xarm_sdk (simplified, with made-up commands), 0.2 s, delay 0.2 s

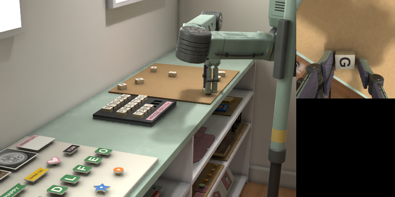R 504 90 36, 0 0 -100, 96 -29 0, 39. Base. Camera -855 1239 547, 80 -52 -30, -54 -84 0
arm.set_servo_cartesian([503.5, 89.6, 36.2, 179.8, 0.0, 73.1])
arm.set_gripper_position(277)
base.move(0.0, 0.0, 0.0)

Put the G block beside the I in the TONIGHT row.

arm.set_servo_cartesian([503.5, 89.8, 36.5, 179.7, -0.1, 73.2])
arm.set_gripper_position(1)
base.move(-0.2, 0.2, 0.0)
